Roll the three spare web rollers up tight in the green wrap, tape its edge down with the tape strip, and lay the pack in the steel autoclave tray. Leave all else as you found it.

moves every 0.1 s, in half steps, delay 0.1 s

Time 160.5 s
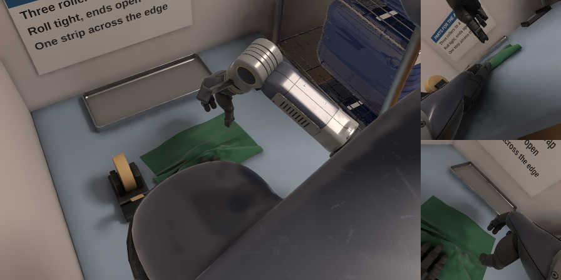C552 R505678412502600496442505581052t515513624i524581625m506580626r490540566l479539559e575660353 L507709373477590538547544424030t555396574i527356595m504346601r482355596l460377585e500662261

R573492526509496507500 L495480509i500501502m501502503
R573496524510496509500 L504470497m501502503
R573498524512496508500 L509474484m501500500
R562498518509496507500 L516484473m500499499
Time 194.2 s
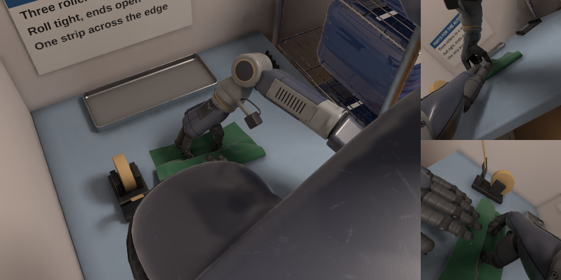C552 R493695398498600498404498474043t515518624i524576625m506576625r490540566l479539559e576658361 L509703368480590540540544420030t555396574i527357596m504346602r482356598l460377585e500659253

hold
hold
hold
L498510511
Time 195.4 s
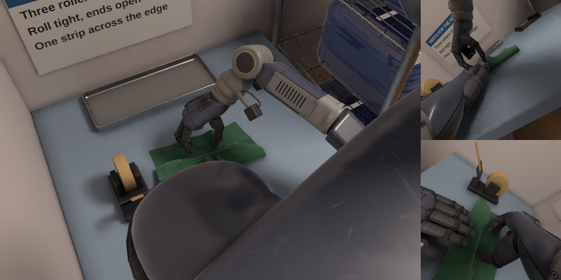C552 R493689400498600498403497477042t517518625i524575625m506575625r490540566l479539559e576657363 L508709372480590540540544420030t555396574i527357596m504346602r482355597l460377585e500660257

R557466527502540502500t499501500i500499500m500499500r500500501l500500501 L491500520
R574478520502546502500t500505499i500497499m500497499r500501500l500501500 L490500524i500501501
R582484516500548502500t500501500i500499500m500499500r500500501l500500501 L490500524i500500501
R584486514500548500500t500504500i500498500m500498500r500500499l500500499 L488500524
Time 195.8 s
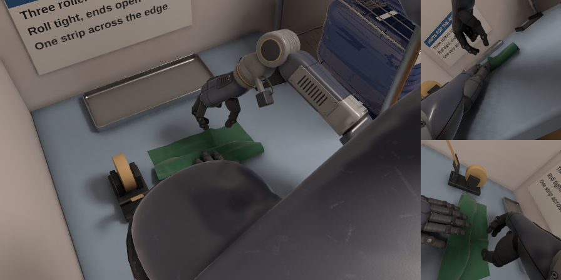C552 R506680408496600501401496511032t515525624i524572625m506572625r490541565l479539558e584662355 L506709376480590540540545420030t555396574i527357597m504346601r482355597l460377585e501662261

R584486514500548500500t499498501r500500501l500500501 L489498520m500501501
R581488511500548500500t500502500 L495482509
R578488507500548500500i500498500m500498500 L501468496i500499499
R575490497500544502500i500496500m500496500 L510472478i500500499
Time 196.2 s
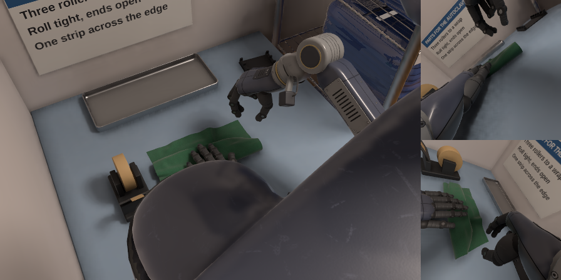C552 R522678411495600502410495543031t515525624i524571625m506571625r490540566l479539559e589665347 L504707380480590540540544420030t555396574i527356597m504347602r482356598l460377585e501663263

R569494488502538502500t500499500i500499500m500499500 L517486467i500501500
R564496481502536500500t500504500i500499500m500499500r500500499 L510494478i500501500
R561496477502534500500t500501500i500498500m500499500r500499500 L503498493
R559498476502534502500t500503500i500498500r500500499
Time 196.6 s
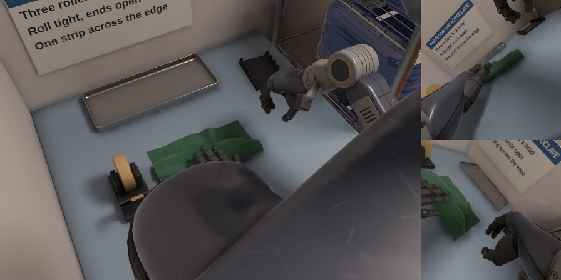C552 R540676409495600505430493571026t515528624i524568625m506568625r490540566l479539559e597666331 L506703375480590540540544420029t555396574i527357597m504347602r482356598l460377585e501661259

R555498476502532502500t500499500r500500501
R534498484502520500500t500503500m500499500r499500500
R511498492t500499500
hold
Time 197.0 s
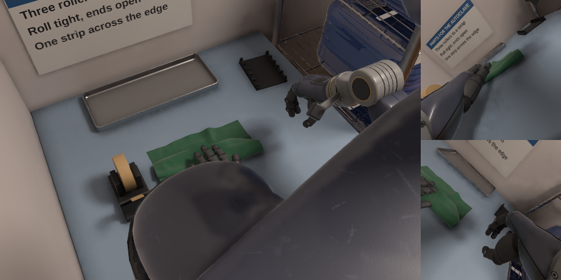C552 R549676405495600508445491583023t515529624i524566625m506567625r490540566l479539559e601665323 L506703375480590540540544420029t555396574i527357596m504347602r482356598l460377585e501661259

hold
Rr501500500 L502500498
hold
L505504491
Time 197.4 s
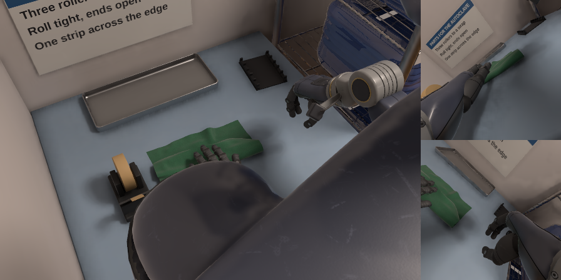C552 R549676405495600508444491583024t515528624i524566625m506566625r490540566l478539559e601665323 L506703375480590540540544420029t555396574i527357596m504347602r482356598l460377585e501661259

L511512482
L513520484
L507526493
L497522507
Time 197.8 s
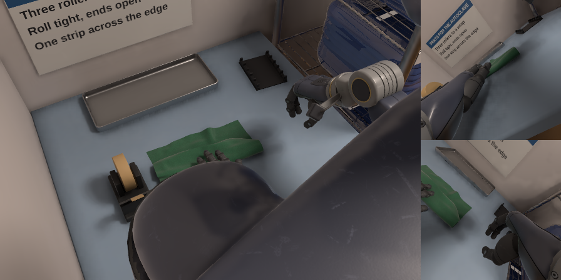C552 R549676405495600508444491583024t515527624i524566625m506566625r490540566l479539559e601665323 L508707373480590540540544420029t555396574i527357596m504347602r482356598l460377585e500661258

L489510518
L486502525
L486500527i500499500
L486500527i500501501
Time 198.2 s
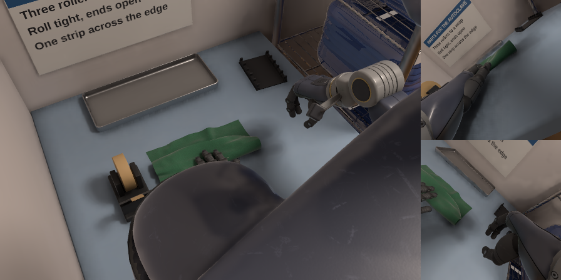C552 R549676405495600508444491583024t515527624i524566625m506566625r490540566l479539559e601665323 L506709376480589540540545420030t555396574i527356596m504346602r482355597l460377585e501662261

L486500527i500501502
L491492520
L495474507
L506468487
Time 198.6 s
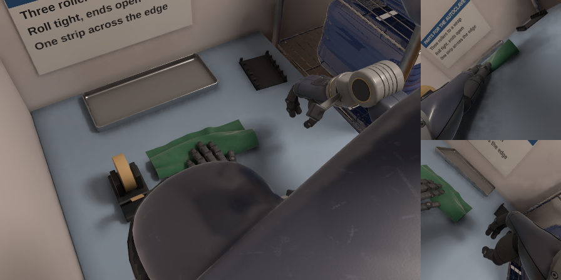C552 R549676405495600508444491583024t515527624i524566625m506566625r490540566l479539559e601665323 L503708382480590540540544420030t555396574i527356597m504346601r482355598l460377585e501663265

R502498498 L518476464
L518486462i500500499
L509494480
hold
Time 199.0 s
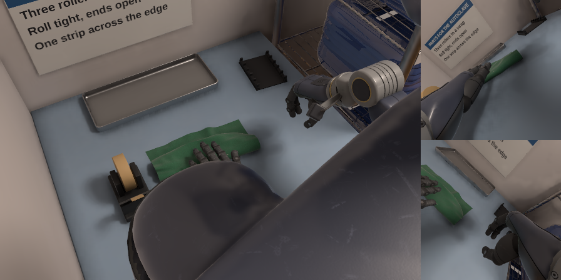C552 R549676405495600508444491583024t515527624i524566625m506566625r490540566l479539559e601665323 L506703376480590540540544420029t555396574i527357597m504347602r482356598l460377585e501662260

hold
hold
L506510485i500500501
L512520474
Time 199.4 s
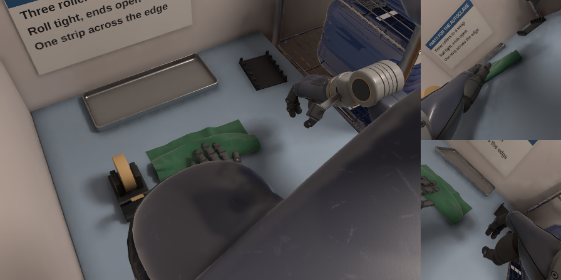C552 R549676406495600507444491583024t515527624i524566625m506566625r490540566l479539559e601665323 L506703376480590540540544420029t555396574i527356596m504347602r482356598l460377585e501661260

L509526482
L500526498
L494516511i500500499
L489506520
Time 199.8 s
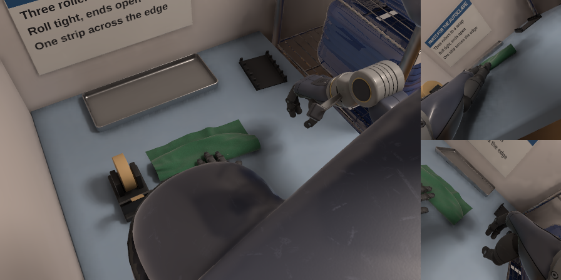C552 R549676405495600508444491583024t515527624i524566625m506566625r490540566l479539559e601665323 L507708374480590540540544420029t555396574i527356597m504347602r482355598l460377585e501661259

L488502522i500501500
L488502522
L488500522
L490498522i500501501m500502502
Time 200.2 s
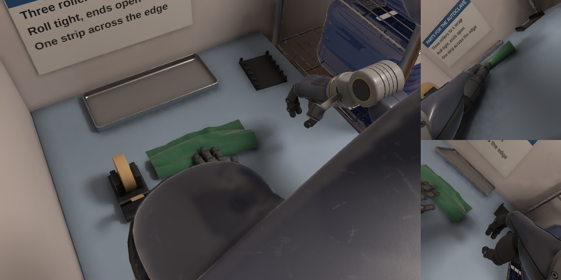C552 R549676405495600508444491583024t515527624i524566625m506566625r490540566l479539559e601665323 L505709379480589540540545420030t555396574i527356596m504346601r482355597l460377585e501663264

L494486513m500502502
L500472498i500501502
L510472478i500500501m500499500
L518480464
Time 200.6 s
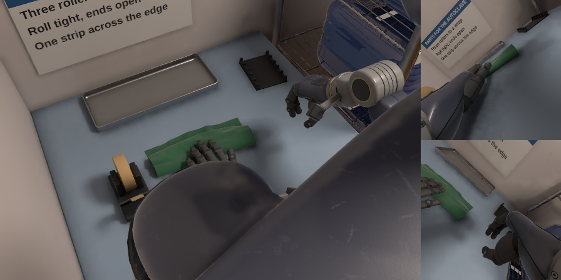C552 R549676406495600507444491583024t515527624i524566625m506566625r490540566l479539559e601665323 L503706381480590540540544420029t555396574i527357597m504348603r482355598l460377585e501663264

L514490473
hold
hold
L500498498
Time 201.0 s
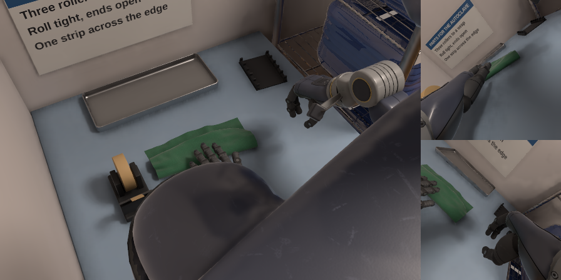C552 R549676405495600508444491583024t515527624i524566625m506566625r490540566l479539559e601665323 L506703377480590540540544420029t555396574i527357597m504346602r482356598l460377585e501662260

L500498498
hold
R485500505500494500500t500494500i500506500m500506500
R449502523500482498500
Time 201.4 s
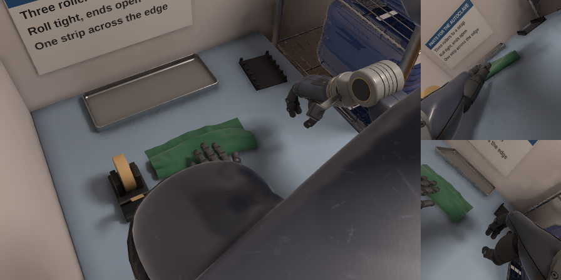C552 R549676406495600507444491582024t515527624i524567625m506566625r490540566l479539559e600666324 L506703377480590540540544420029t555396574i527357597m504346602r482356598l460377585e501662260

R423502537500472498500
R416500541499468496500
R415502539499468496500 L498504498
R418504532500468498500 L494514499
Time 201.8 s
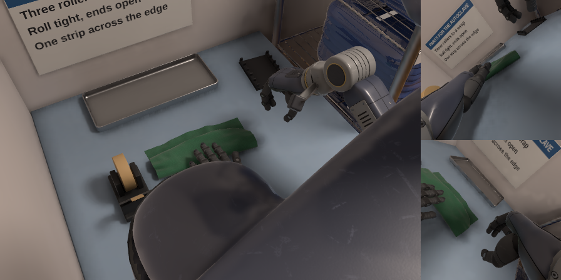C552 R535676412496600506430493571035t515522624i524572625m506572625r490540566l479539559e594666338 L506703377480590540540544420029t555396574i527357597m504346602r482356598l460377585e501662260

R421508526500470498500 L492522499
R422512519500470500500 L496524499
R425516513502468500500 L501518494
R426520508502468500500 L506508487
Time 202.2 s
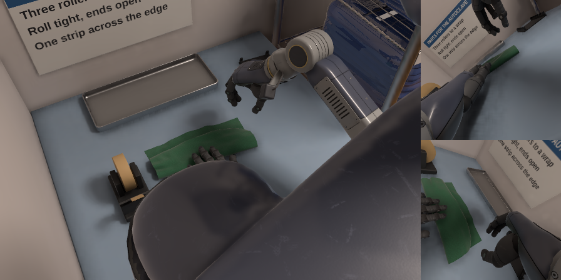C552 R516679419497600504415496552036t515522624i524572625m506572625r490540566l479539559e585663352 L505708377480590540540544420029t555396574i527357597m504346602r482356598l460377585e501662261

R426520507502470500500 L509502480m500501500
R428522506502470500500 L511502480m500501500
R428522506500468500500 L509502484e491498493
R426522507500468500500 Lm500501500
